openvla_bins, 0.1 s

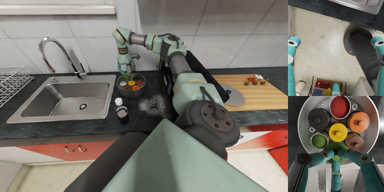R -124 -163 691, 0 68 74, -40 68 -62, 9, tips 0 -13 145, 11 6 145, -11 6 145. L -496 -10 154, 0 67 74, 67 -55 50, 142, tips 0 82 147, 71 -41 147, -71 -41 147. Base. Head -48 48. Camera 544, 0 -67 -75

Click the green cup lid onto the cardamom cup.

127 128 136 128 128 128 0 128 128 128 128 128 128 128 128 128 128 128 128 128 128 128 255 128 128 128 128 128 128 128 128 128 128 128 128 128 128
